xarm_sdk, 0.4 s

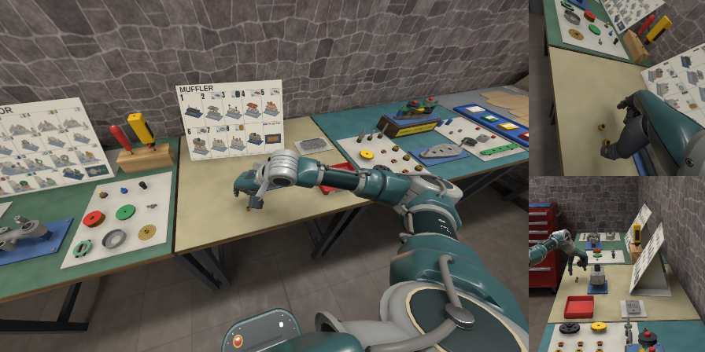R 459 -63 52, 1 1 -100, 72 70 1, 54, tips 15 0 124, 15 95 127, 6 44 74, -10 41 66, -22 40 59. Base. Head -16 49. Camera 128 -25 547, 63 -18 -75, -28 -96 0
arm.set_servo_cartesian([459.3, -62.9, 52.5, 179.2, 0.1, 134.2])
arm.set_gripper_position(479)
arm.move_thumb(15.1, 0.0, 124.1)
arm.move_index(15.2, 94.6, 126.9)
arm.move_middle(6.4, 43.5, 74.2)
arm.move_ring(-9.9, 40.6, 65.6)
arm.move_little(-21.9, 39.5, 59.0)
base.move(0.0, 0.0, 0.0)
head.move(-16.1, 48.6)

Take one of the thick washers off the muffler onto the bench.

arm.set_servo_cartesian([480.6, -78.1, 76.9, 179.3, 0.0, 134.2])
arm.set_gripper_position(281)
arm.move_thumb(16.2, 16.9, 106.6)
arm.move_index(15.4, 80.3, 110.9)
arm.move_middle(6.4, 43.5, 74.3)
arm.move_ring(-9.9, 40.7, 65.3)
arm.move_little(-21.6, 39.7, 58.6)
base.move(0.1, 0.0, 0.0)
head.move(-16.0, 48.6)
